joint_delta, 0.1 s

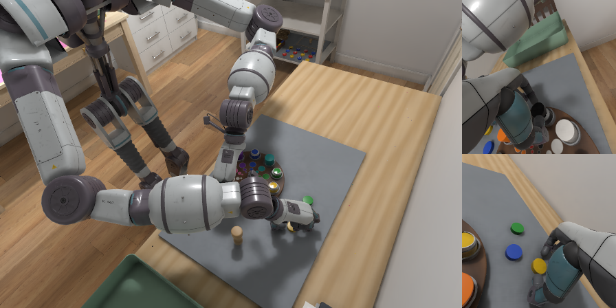R joints 62 30 -59 77 51 -51 4, 810 -89 14, 0 0 -100, 82 57 0, 28, tips 24 25 133, 25 91 135, 9 54 93. L joints 74 32 -86 106 58 -49 7, 571 -98 66, 0 0 -100, -35 94 0, 16, tips 25 -33 133, 26 -83 135, 9 -56 79. Torso joints 535. Base. Camera 930 -486 846, -42 50 -76, 82 56 -8

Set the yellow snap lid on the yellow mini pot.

R498498499496499503498496t500503500i500496500m500500500 L497499498494501505493485t500497499i501503499m500500500 B500500500
